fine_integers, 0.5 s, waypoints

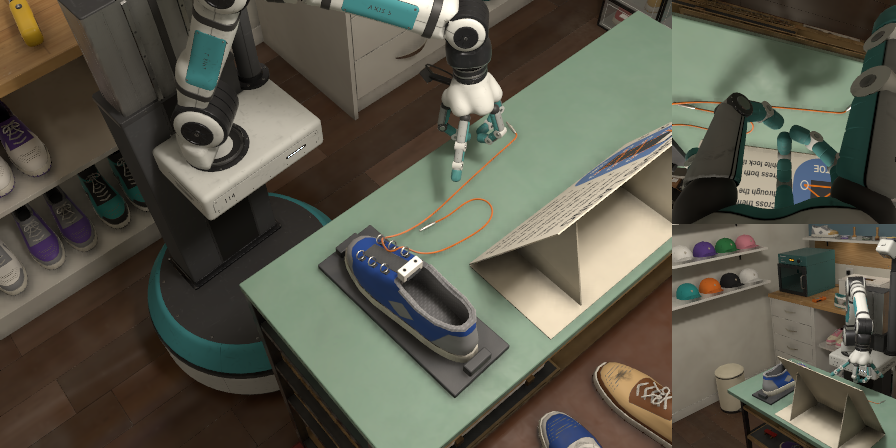R 505 323 68, 16 0 -99, 70 71 12, 13, tips 0 -14 133, 113 -37 129, 9 12 133, -8 12 133, -113 -37 129. Base. Camera 1087 -420 1114, -48 33 -81, 66 75 -8
50513,32312,6801,11463,27621,961,1256,0,-1421,13255,11283,-3657,12923,874,1167,13264,-778,1171,13263,-11313,-3708,12873,0,0,0

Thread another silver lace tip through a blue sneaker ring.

51796,27504,6166,-2065,29767,-215,1284,0,-1416,13261,11353,-3681,12841,875,1204,13282,-857,1175,13242,-11304,-3707,12883,10,-56,-1
